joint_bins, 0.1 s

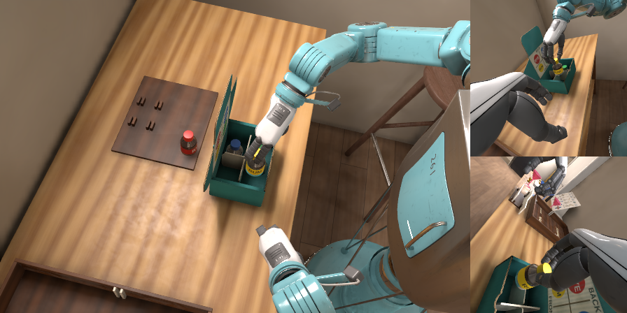R joints 49 36 -44 118 58 -69 -7, 466 -77 165, 19 9 -98, 42 89 17, 17, tips 15 30 124, 21 62 125, 4 63 125. L joints 36 31 -11 122 75 -101 6, 394 156 203, -26 -22 -94, -65 76 0, 57, tips 15 -11 125, 21 -83 126, 4 -83 125. Torso joints 326. Base. Camera 506 438 997, 1 -51 -86, -99 -15 7

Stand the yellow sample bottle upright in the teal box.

123 129 127 127 125 133 126 6 128 128 128 128 128 128 128 128 128 128 128 128 128 128 128 128 151 128 128 128 128 128 128 128 128 128 128 128 128 128
